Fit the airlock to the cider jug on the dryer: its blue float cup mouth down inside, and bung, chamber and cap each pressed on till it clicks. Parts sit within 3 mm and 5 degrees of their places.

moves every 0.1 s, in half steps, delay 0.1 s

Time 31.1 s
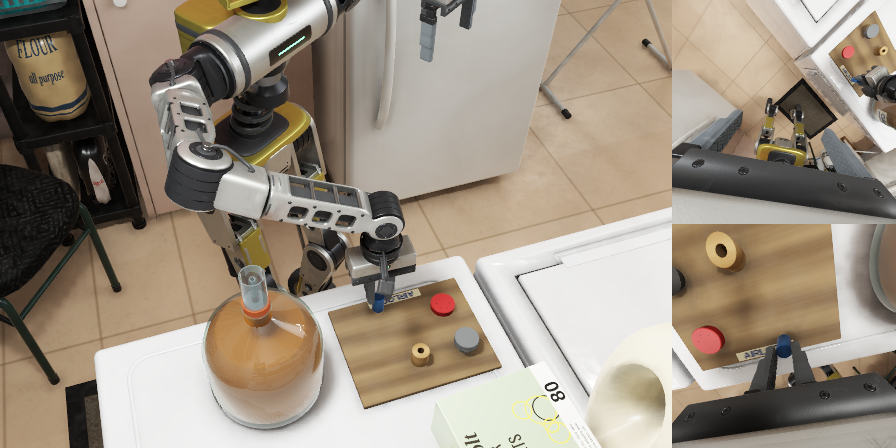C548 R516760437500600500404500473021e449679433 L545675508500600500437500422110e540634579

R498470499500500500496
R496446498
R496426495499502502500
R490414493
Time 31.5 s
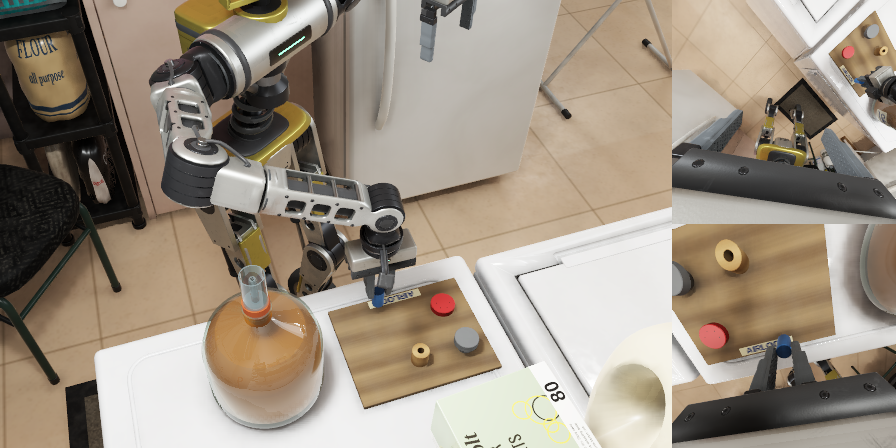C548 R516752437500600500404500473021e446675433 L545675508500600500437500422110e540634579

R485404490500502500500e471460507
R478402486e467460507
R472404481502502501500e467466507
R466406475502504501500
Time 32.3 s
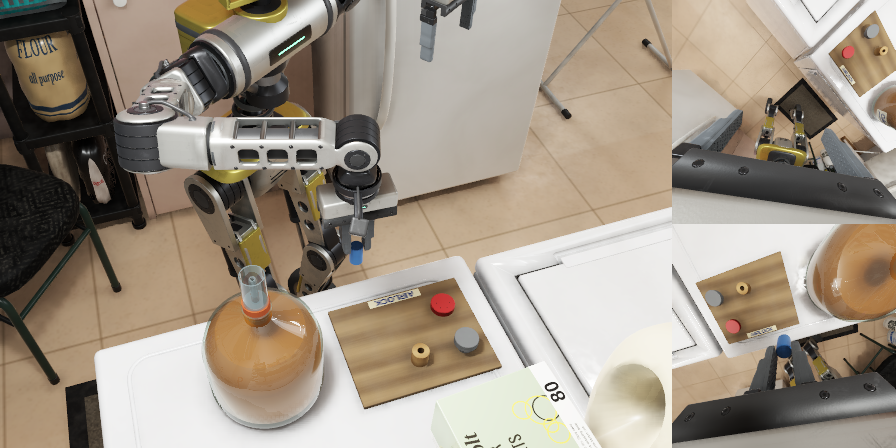C548 R503711428500600500403500476021e430662436 L545675508500600500437500422110e540634579

R444426460500502500500e464486508
R439428457500504500500e465484511
R436434455
R433440451499502502500
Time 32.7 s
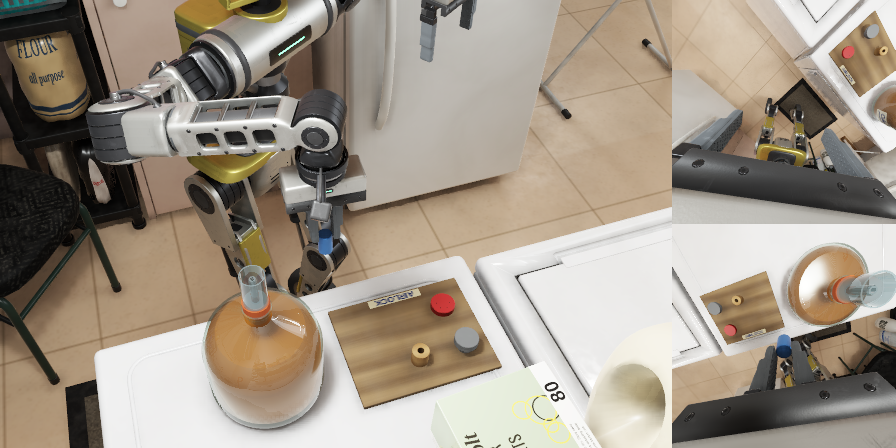C548 R490695418501600500402501478021e422660438 L545675508500600500437500422110e540634579

R430446448499502502500
R431458450
R436472455500502500500
R449486464500504500500
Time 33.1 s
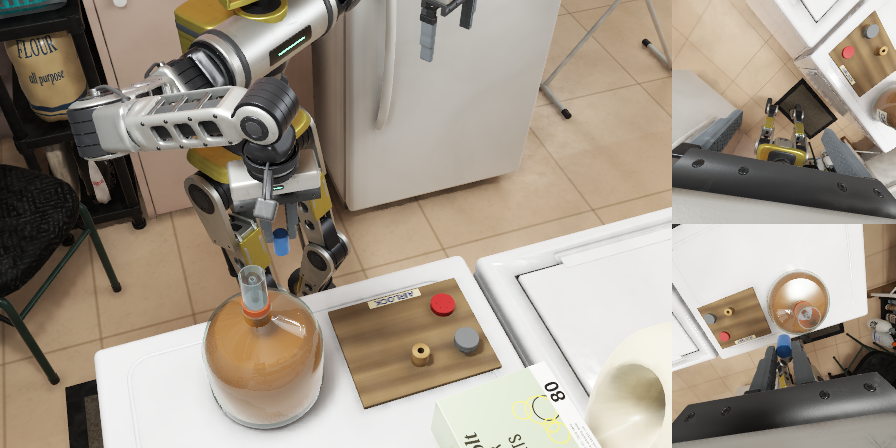C548 R477685409500600500402500479021e418660438 L545675508500600500437500422110e540634579

R464500474
R479508484
R490510493
R497508496
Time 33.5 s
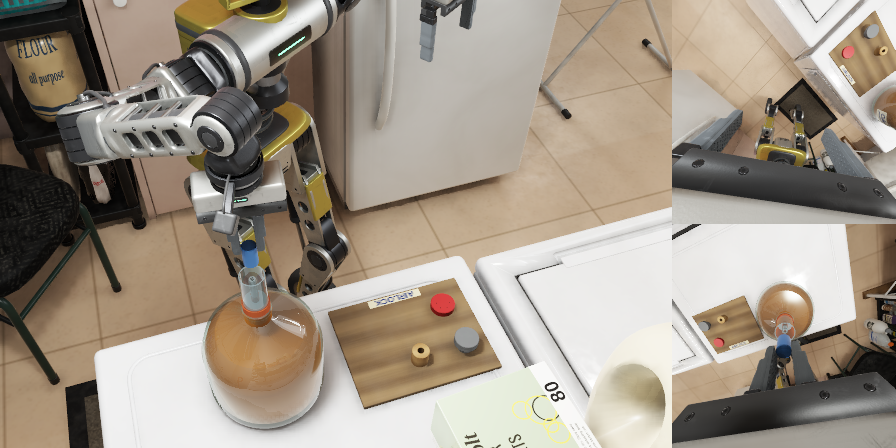C548 R468684403501600500402501481021e414662438 L545675508500600500437500422110e540634579

R501506498
hold
hold
hold
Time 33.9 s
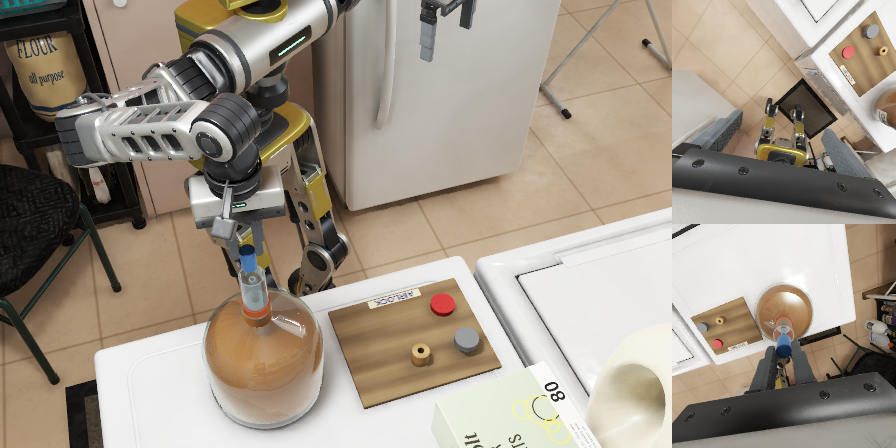C548 R468685402500600500402500481021e414663438 L545675508500600500437500422110e540634579

R500506500
R502514501e495500502
R502522501
R502522501
R500522500
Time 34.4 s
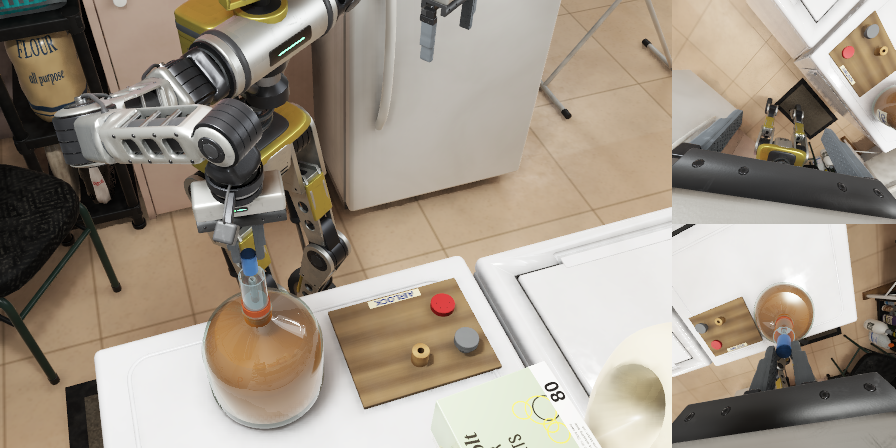C548 R468688403500600500402500481021e413663438 L545675508500600500437500422110e540634579

R500520500
R500522500
R500524500
R500524500
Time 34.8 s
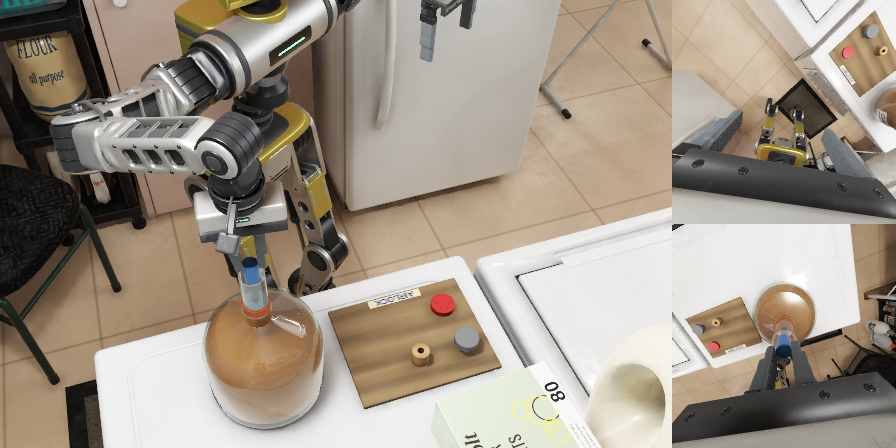C548 R468693403500600500402500481021e411666437 L545675508500600500437500422110e540634579

R500522500
R500516500
R500510500
R500504500499500502500
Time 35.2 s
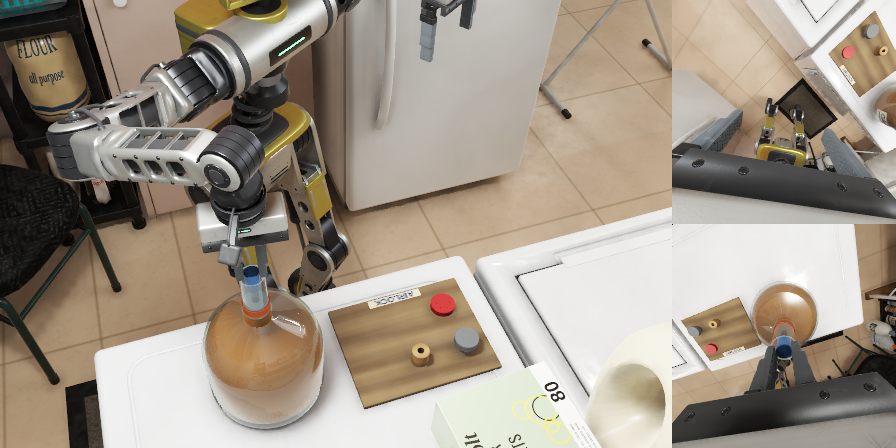C548 R468698403500600500402500481021e410668436 L545675508500600500437500422110e540634579

hold
hold
R500500500500500500540
R500500500500500500540
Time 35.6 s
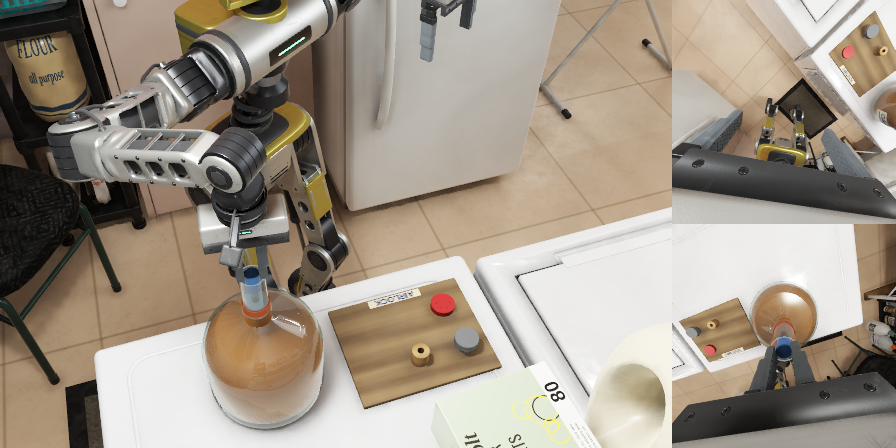C548 R468698403500600500402500481021e410668436 L545675508500600500437500422110e540634579

R500500500500500500540
R500500500500500500510
hold
hold
